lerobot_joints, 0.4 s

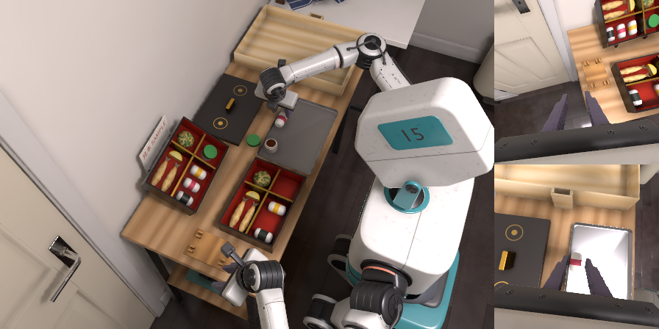R joints 103 43 -102 91 -94 101 137, 505 -318 68, 0 -34 -94, -100 2 0, 41. L joints 137 81 -118 137 -95 78 51, 413 297 139, 50 -5 -87, -10 -99 0, 40. Torso joints 271. Camera 168 577 1294, 25 -46 -85, -90 -43 -3
{"right_j1.pos": 102.6, "right_j2.pos": 42.6, "right_j3.pos": -101.6, "right_j4.pos": 90.7, "right_j5.pos": -94.3, "right_j6.pos": 101.5, "right_j7.pos": 137.1, "right_grip.pos": 32, "left_j1.pos": 136.9, "left_j2.pos": 80.9, "left_j3.pos": -117.9, "left_j4.pos": 137.2, "left_j5.pos": -94.6, "left_j6.pos": 78.2, "left_j7.pos": 50.6, "left_grip.pos": 31, "t1.pos": 270.8}

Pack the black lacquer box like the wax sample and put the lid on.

{"right_j1.pos": 99.2, "right_j2.pos": 42.0, "right_j3.pos": -102.7, "right_j4.pos": 90.3, "right_j5.pos": -96.4, "right_j6.pos": 98.7, "right_j7.pos": 138.0, "right_grip.pos": 32, "left_j1.pos": 136.9, "left_j2.pos": 80.9, "left_j3.pos": -117.9, "left_j4.pos": 137.2, "left_j5.pos": -94.6, "left_j6.pos": 78.2, "left_j7.pos": 50.7, "left_grip.pos": 31, "t1.pos": 270.8}
